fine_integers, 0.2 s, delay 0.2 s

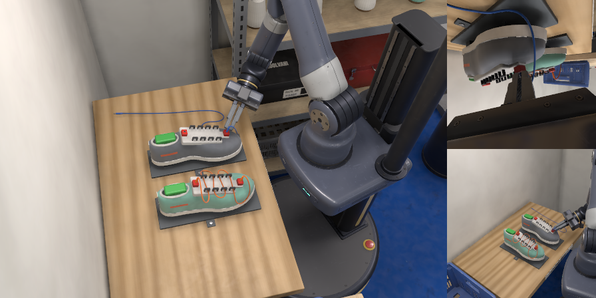R 280 -176 111, 74 52 -42, -65 71 -26, 4. Base. Camera 706 562 1239, -27 -49 -83, -88 48 0
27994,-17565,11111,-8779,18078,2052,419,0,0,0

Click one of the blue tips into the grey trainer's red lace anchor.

27999,-17595,11199,-8818,18164,2029,23,2,-2,0
